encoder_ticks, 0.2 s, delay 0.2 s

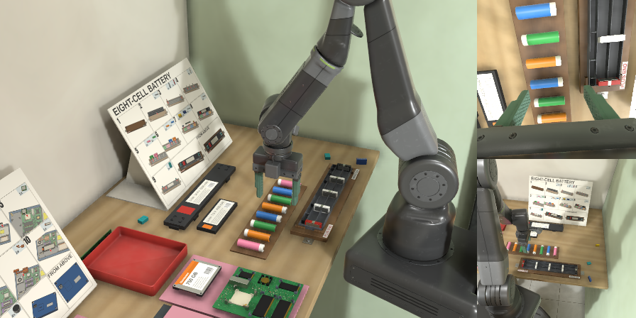R joints -25 31 117 -3 33 101, 391 72 81, 1 -3 -100, -96 -28 0, 80. Torso joints 456. Base. Camera -291 1043 842, 56 -67 -49, -77 -64 -1
1768,2396,3376,2009,2426,3200,80,456,0,0,2048

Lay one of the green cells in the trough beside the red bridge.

1703,2438,3342,2041,2408,3239,80,456,0,0,2048
